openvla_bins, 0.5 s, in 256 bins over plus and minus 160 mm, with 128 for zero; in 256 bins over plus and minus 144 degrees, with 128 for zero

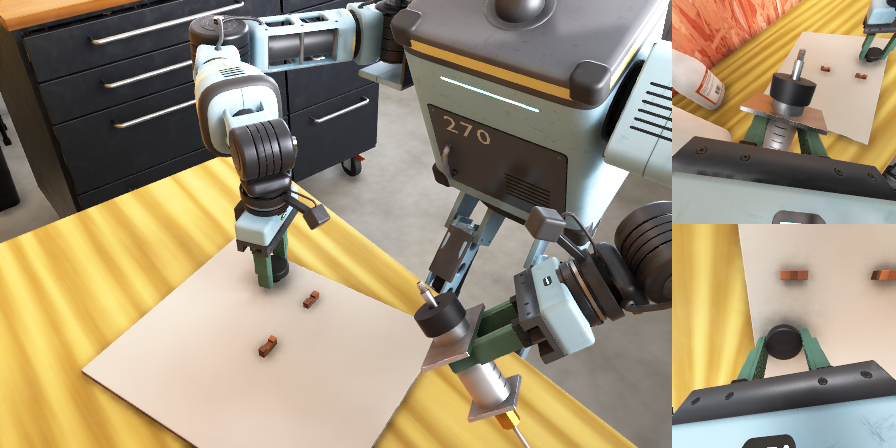R -95 66 895, 0 78 63, -33 59 -73, 44. L 126 124 600, -81 47 35, 23 -29 93, 38. Base. Camera 648, -1 -77 -63

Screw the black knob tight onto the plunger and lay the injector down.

132 114 111 128 126 126 93 128 128 128 128 128 128 66 128 128 128
